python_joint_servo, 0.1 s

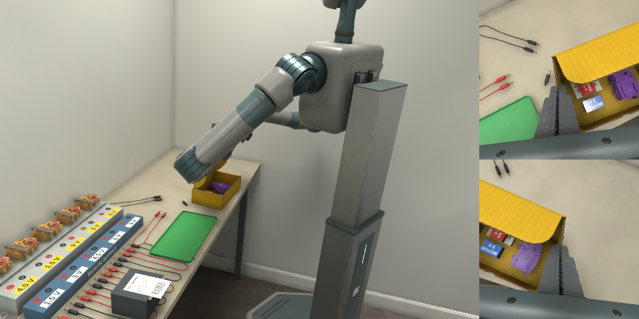R joints 38 20 -66 110 26 -80 33, 563 26 167, 41 29 -86, 63 -78 4, 2. L joints 24 46 -62 133 12 -95 78, 468 241 166, 49 11 -86, 17 -99 -2, 2. Torso joints 934. Base. Camera -668 1284 860, 62 -69 -38, -72 -69 7
right.servo_j([0.660, 0.356, -1.158, 1.915, 0.447, -1.390, 0.569])
right.gripper.move(0.002)
left.servo_j([0.414, 0.798, -1.084, 2.327, 0.202, -1.653, 1.357])
left.gripper.move(0.002)
torso.move(0.934)
base.move(0.000, 0.000, 0.000)

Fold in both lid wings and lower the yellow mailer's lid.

right.servo_j([0.559, 0.326, -1.148, 1.963, 0.233, -1.415, 0.751])
right.gripper.move(0.000)
left.servo_j([0.363, 0.691, -1.119, 2.306, -0.011, -1.789, 1.499])
left.gripper.move(0.000)
